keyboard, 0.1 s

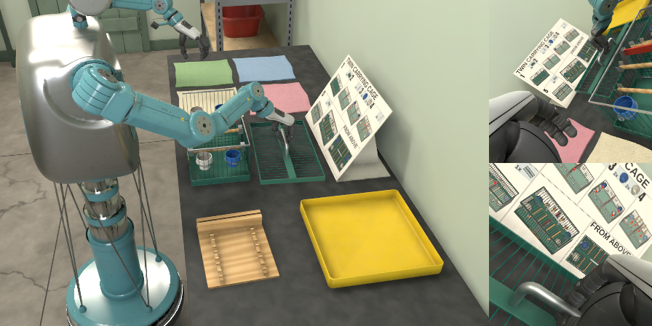R 132 972 1420, 5 100 0, 100 -5 -4, 0, tips 15 44 122, 22 50 124, 3 45 123. L -199 812 1764, 8 100 -3, -94 9 32, 56, tips 15 -12 125, 21 -82 126, 4 -82 126. Base. Camera 1855, 0 60 80, 100 1 0

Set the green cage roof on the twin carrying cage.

R> index 0 -1 0 L> x1
